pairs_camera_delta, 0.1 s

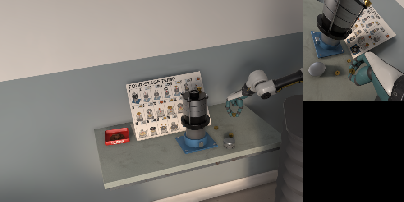R 412 63 1561, 9 90 43, -79 -20 58, 13, tips 15 32 124, 24 60 125, 6 61 125, -10 42 56, -22 42 51. Base. Camera 880, -9 -90 -43

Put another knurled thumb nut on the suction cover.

position x=-30 y=-50 z=-35 rotation rx=+0.5 ry=+5.4 rz=+2.6 grip=-13 thumb thumb_x=+2 thumb_y=+13 thumb_z=-4 index index_x=-1 index_y=-6 index_z=-2 middle middle_x=+0 middle_y=-7 middle_z=-3 ring ring_x=+0 ring_y=+2 ring_z=-1 little little_x=+1 little_y=+0 little_z=+0 | base forward=+0 left=+0 turn_left=+0.0
